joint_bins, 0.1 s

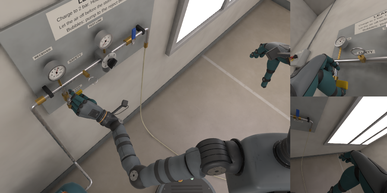R joints 148 17 -85 96 -69 99 -98, 324 23 1326, 0 0 -100, 100 0 0, 96, tips 15 -12 123, 21 106 124, 4 106 125, -13 107 122, -28 104 102. L joints -15 48 12 76 98 64 -13, 368 658 1064, 71 71 -2, 39 -41 -83, 37, tips 8 -7 124, 15 -73 125, 6 -44 74, -10 -40 66, -21 -39 60. Torso joints 789. Camera -99 454 1866, 49 -9 -87, -2 -100 9

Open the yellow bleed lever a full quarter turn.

128 128 128 128 128 128 128 255 128 128 128 128 128 128 128 128 128 128 128 128 128 128 128 128 125 137 137 144 126 128 63 129 126 128 128 128 128 128 128 128 128 128 128 128 128 128 128
